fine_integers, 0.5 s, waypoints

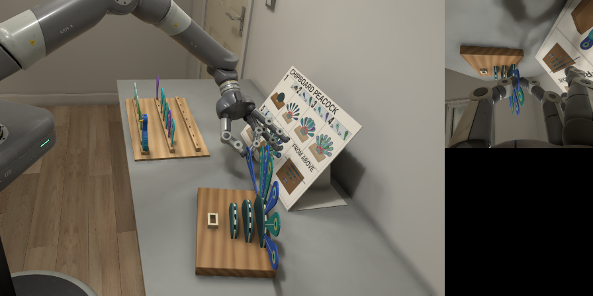R 604 362 125, 47 -65 -60, 86 48 15, 0, tips 0 -13 175, 30 99 175, 0 8 178, -30 107 171. Base. Camera 672 -567 694, -12 84 -53, 97 21 11
60431,36218,12453,12060,18957,-4179,0,0,-1273,17514,3034,9850,17531,0,820,17778,-3034,10676,17105,0,0,0

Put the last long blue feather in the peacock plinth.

60639,35155,11982,12079,18956,-4184,37,0,-432,17236,3034,9841,17538,0,-557,17172,-3034,10729,17070,-1,1,4
